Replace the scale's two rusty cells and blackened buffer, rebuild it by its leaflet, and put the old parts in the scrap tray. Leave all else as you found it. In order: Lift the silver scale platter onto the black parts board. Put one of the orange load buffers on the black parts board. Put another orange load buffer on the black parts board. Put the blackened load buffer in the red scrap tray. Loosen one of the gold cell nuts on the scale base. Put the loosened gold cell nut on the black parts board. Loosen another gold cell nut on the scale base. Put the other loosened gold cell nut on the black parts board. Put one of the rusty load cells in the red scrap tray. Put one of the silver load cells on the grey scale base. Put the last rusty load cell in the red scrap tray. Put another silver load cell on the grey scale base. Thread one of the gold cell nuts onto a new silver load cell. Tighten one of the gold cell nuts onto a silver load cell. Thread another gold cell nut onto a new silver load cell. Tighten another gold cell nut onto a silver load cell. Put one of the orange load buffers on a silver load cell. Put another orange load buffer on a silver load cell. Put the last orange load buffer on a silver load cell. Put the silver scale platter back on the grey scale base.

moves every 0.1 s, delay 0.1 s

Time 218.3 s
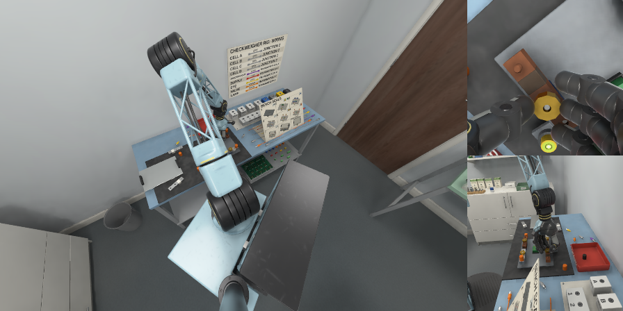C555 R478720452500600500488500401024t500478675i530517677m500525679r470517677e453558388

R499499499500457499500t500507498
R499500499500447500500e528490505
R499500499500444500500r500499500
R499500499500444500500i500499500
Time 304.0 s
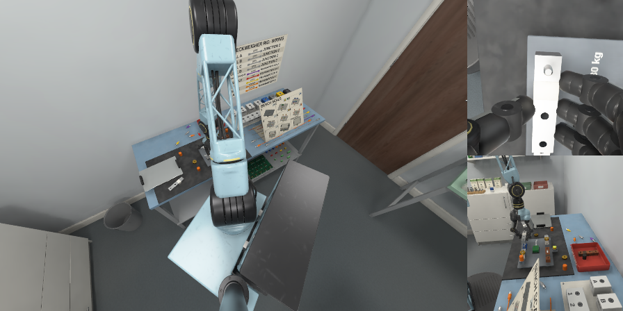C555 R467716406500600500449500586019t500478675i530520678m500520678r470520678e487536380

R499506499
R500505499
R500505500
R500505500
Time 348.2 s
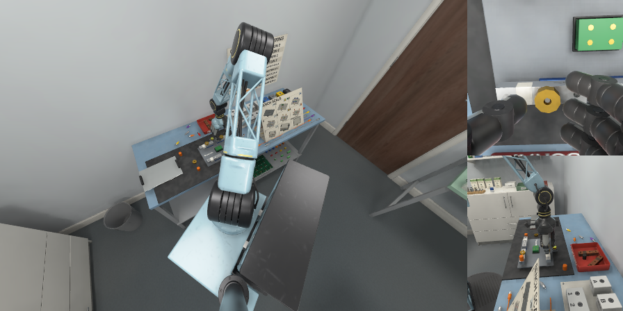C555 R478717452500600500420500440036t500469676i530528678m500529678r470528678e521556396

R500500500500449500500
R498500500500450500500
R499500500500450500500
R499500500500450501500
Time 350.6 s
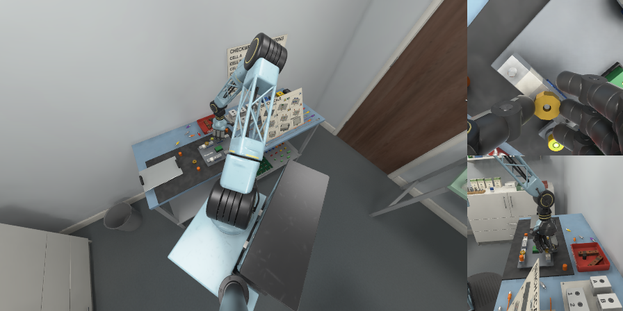C555 R478720452500600500454500411024t500478675i530518677m500524678r470519677e525560397

R500500499500553500500
R500500499500554500500m500491498r500499500
R500500499499555500500
R500500499499556500500
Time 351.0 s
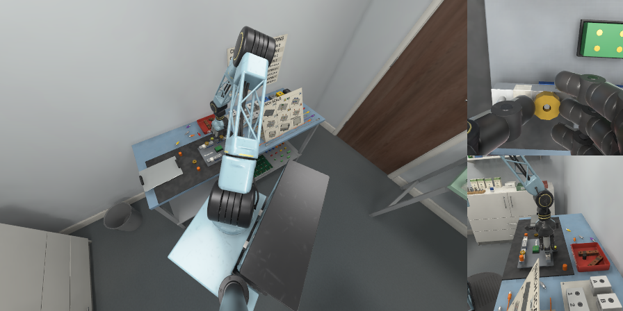C555 R478720452500600501406500467024t500478675i530518677m500524679r470518677e513556397

R499500499500556500500
R499500499500556500500
R499500499500556500500
R499500499500556500500
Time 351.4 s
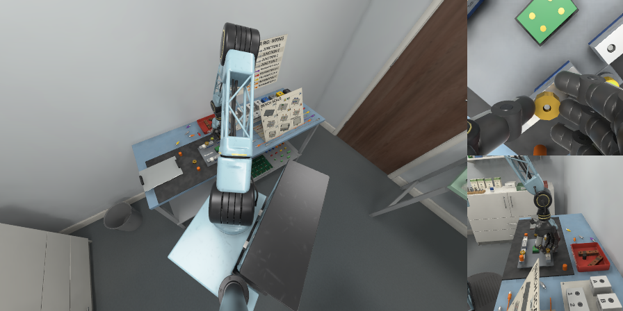C555 R478720451500600500410500544023t500478675i530518677m500524679r470518677e501553395

R499500499500556499500
R499500500500556499500e473498497
R499500500500556500500
R499500500500556500500
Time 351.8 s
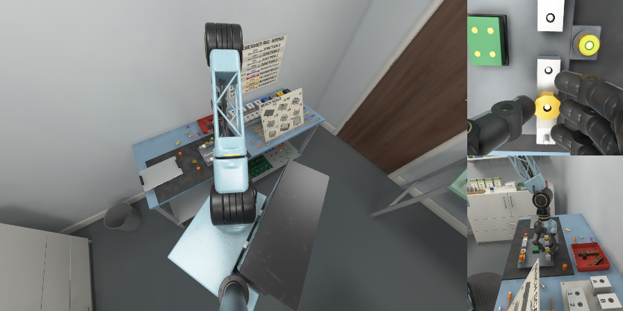C555 R478720451500600500469500595023t500478675i530518677m500525679r470518677e490551394

R499500500500556500500
R499500500500556500500
R500500500501556500500
R500500500500556499500
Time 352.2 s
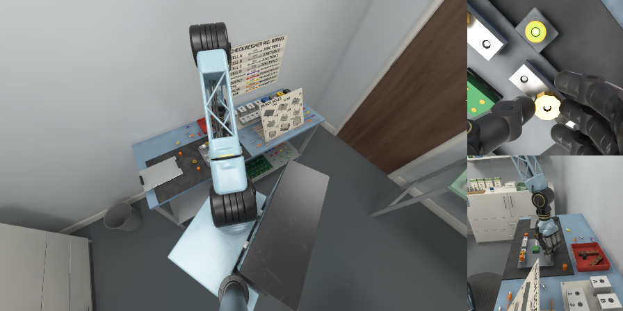C555 R477720451499600500546501589023t500478675i530518677m500525679r470518677e478552392

R500500501500555499500
R500500501500555499500i500499500m500490497
R500500500501556500500
R500500500501556500500
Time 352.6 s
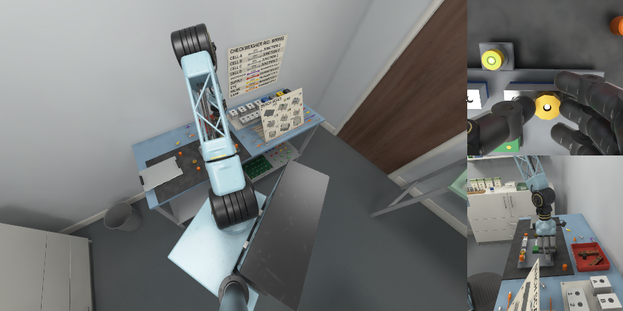C555 R477720451500600500595500530023t500478675i530517677m500525679r470518677e466554390

R500500500500556500500
R500500501500555499500
R500500501500554499500
R500500500500553499500
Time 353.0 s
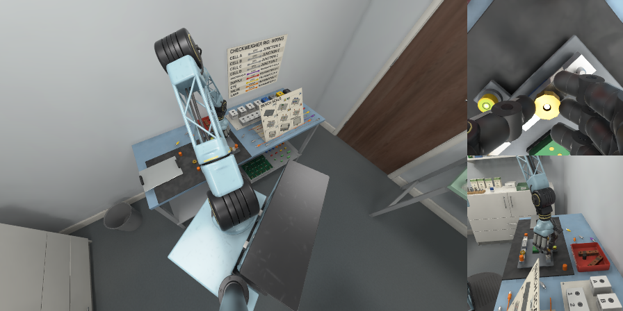C555 R477720452500600500588500453023t500478675i530517677m500524679r470518677e453558388

R501500500500552500500
R501500500500551500500
R501500500500551500500
R500500500500547499500t500504499m500494498
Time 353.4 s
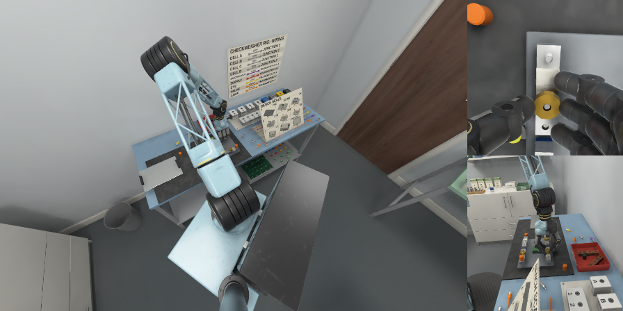C555 R477720452499600500534500406023t500478675i530517677m500524679r470518677e443563385

R500500499500539499500t500501500m500499500
R500500499500528500500t500499500i500501500m500501500r500501500
R500500499500514500500
R501500500t500499500i500502500m500501500r500502500
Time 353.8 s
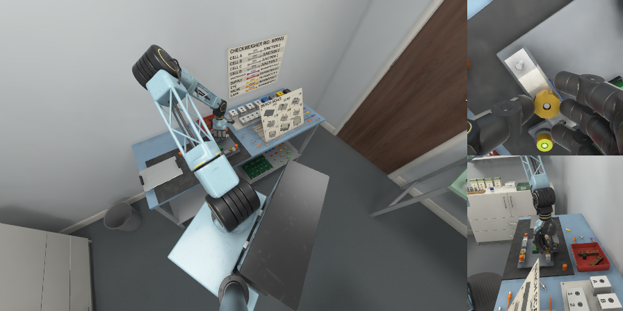C555 R477720452500600500484500401026t500476676i530517677m500526679r470518677e437567384

Ri500502500m500501500r500502500
Rt500496499i500505500m500504499r500505500
Rt500493499i500509500m500505499r500508500
Rt500493500i500508501m500503499r500507501
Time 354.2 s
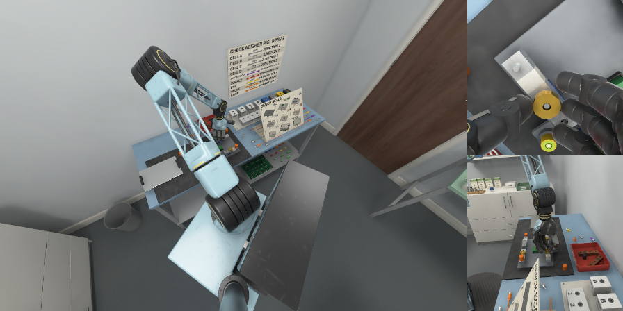C555 R478720452500600500484500401031t500474675i530521677m500528679r470522677e437567384

Rt500496501i500506501m500500499r500505501
R500496500500498500500m500498500
R500492500500493500500
R500491500500481500500
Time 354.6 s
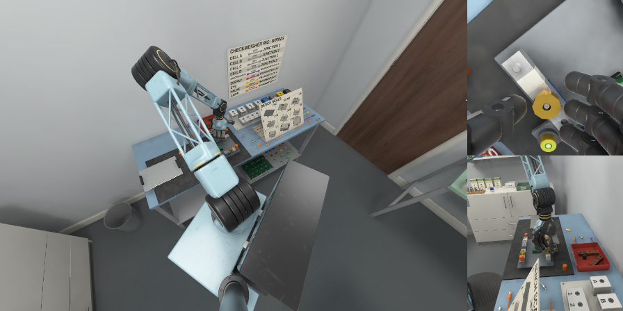C555 R478719452500600500486500401037t500469676i530528678m500529678r470528678e437566383

R500494500500468500500
R500496500500457500500
R499498500500451500500
R499499500500449500500
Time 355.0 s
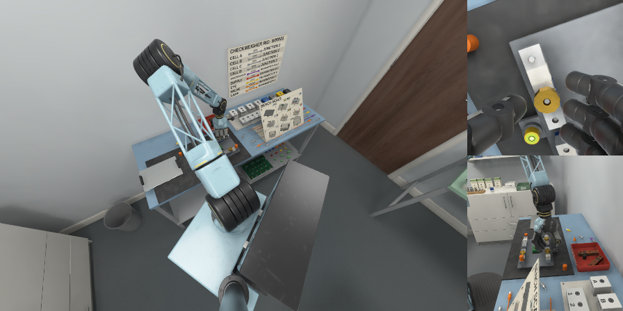C555 R477717452500600500533500406037t500469676i530528678m500529678r470528678e445560384

R499500500499448500500e530485506
R500500499499447500500
R500499499500446500500
R499499499500446501500
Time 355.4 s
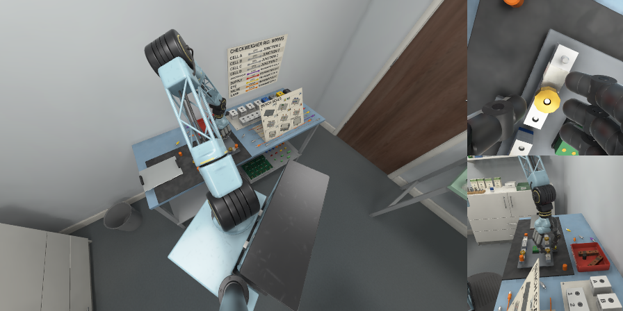C555 R477717452501600500588499453037t500469676i530528678m500529678r470528678e456555387

R499499499500445501500
R501500499499445500500
R501500499500443500500
R500500499500442500500
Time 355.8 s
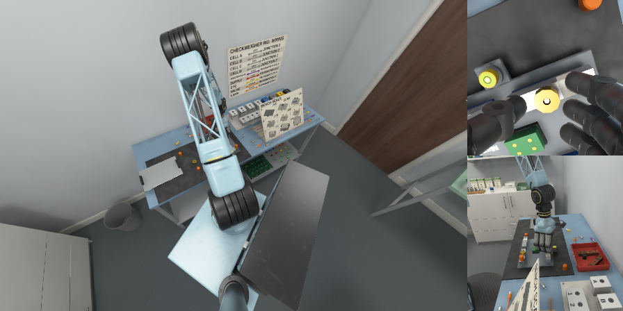C555 R477717451501600500596500529037t500469676i530528678m500529678r470528678e468551389

R501500499500441500500
R501500499499441500500
R501499499499441500500
R501499500499442500500
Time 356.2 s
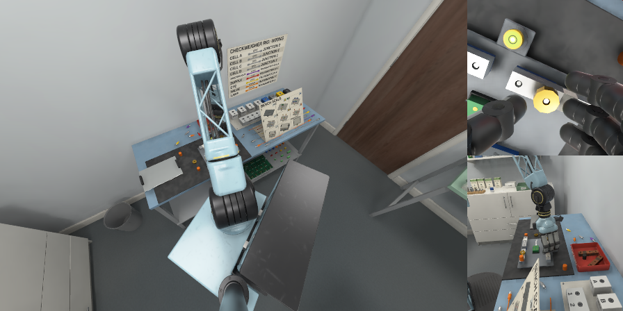C555 R477717451501600500542500591037t500469676i530528678m500529678r470528678e480549391

R501500500500442501500
R501500500500441501500
R501500500500441500500
R501500500500441500500
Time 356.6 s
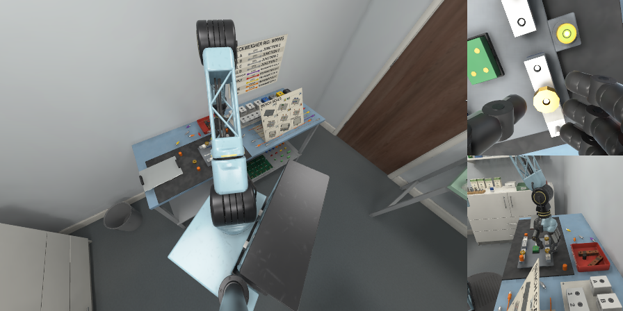C555 R478717451500600500461500592037t500469676i530528678m500529678r470528678e492549392

R500500500499441500500
R502500501499443500500
R501504501500448500500
R500508501500456500500t500502500i500498500m500498500r500499500e526511507
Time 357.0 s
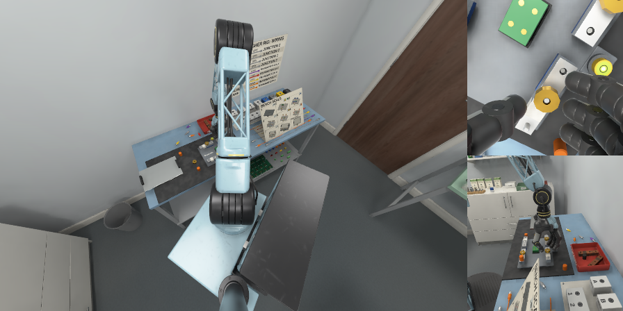C555 R478717451500600500406500534037t500469676i530528678m500529678r470528678e504551394

R499509500500471500500t500506500i500495500m500494500r500495500
R500506500500485500500t500509500i500492500m500491500r500492500
R499503499500494501500t500510500i500495500m500494500r500490500
Rt500505500i500495500m500500499r500495500
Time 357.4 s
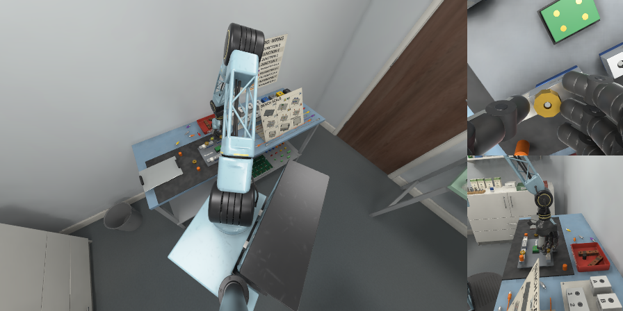C555 R478720452500600500400500497026t500475676i530522678m500524679r470522678e509554396

R501501500500500500500t500500499i500495500r500496500
Rt500503499i500499500m500494499r500500499
Rt500506498i500499499m500491498r500499499
R500500500500505500500t500509497i500498499m500491498r500498499
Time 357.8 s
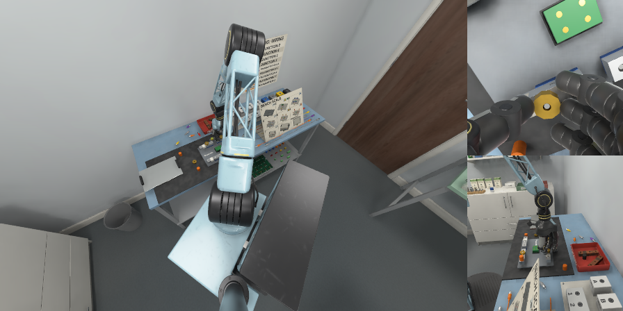C555 R478720452500600500400500497024t500477676i530519678m500524678r470518677e510554396

R501500499500512500500i500498499
R500500499500525500500
R500500499500539500500m500491498
R500500499500549500500
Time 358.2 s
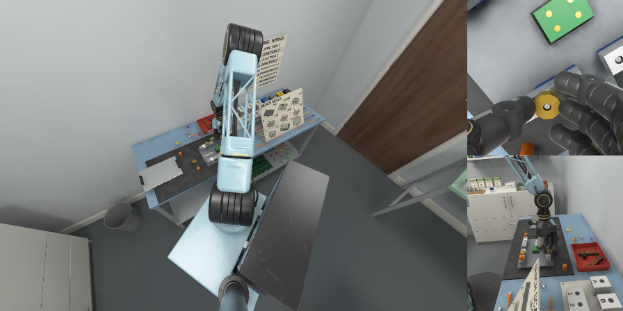C555 R478720451500600500402500521023t500479675i530517677m500524679r470516677e504553396

R499500499500553500500
R499500499500554500500
R499501499500554500500
R499501500500553500500
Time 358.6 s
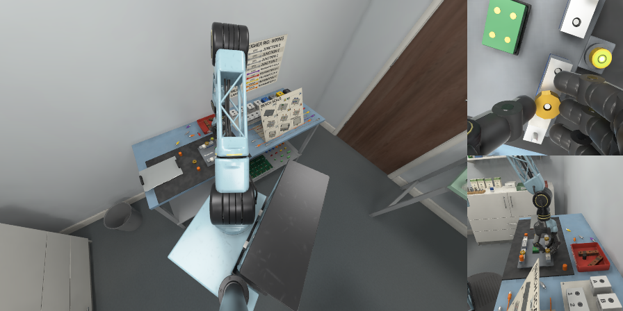C555 R478720451500600500442500582023t500479675i530517677m500525679r470516677e493552394

R499500500500553499500
R499500500500553499500
R499500500500553500500
R500501500500553500500
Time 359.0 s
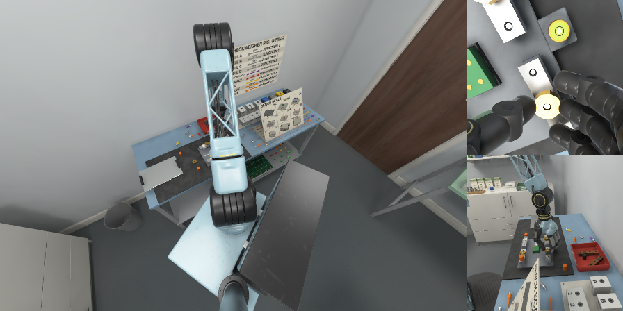C555 R478720451500600500514500599023t500479675i530517677m500524679r470516677e482551393

R500501500500553500500
R499501501500554499500
R500500501500554499500e473505496
R500500501501553499500
